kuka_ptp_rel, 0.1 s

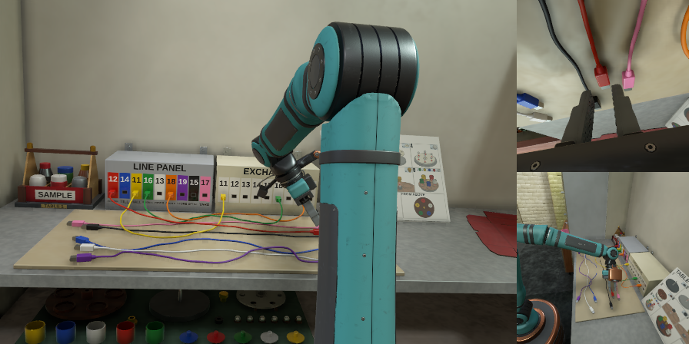R joints 6 6 106 -37 74 107, 670 -193 53, -10 -56 -82, 98 -18 1, 22. Camera -344 260 381, 94 -27 -19, -26 -96 6

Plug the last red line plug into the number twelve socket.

PTP_REL {A1 0.06, A2 0.26, A3 0.24, A4 -0.05, A5 -0.29, A6 0.44}
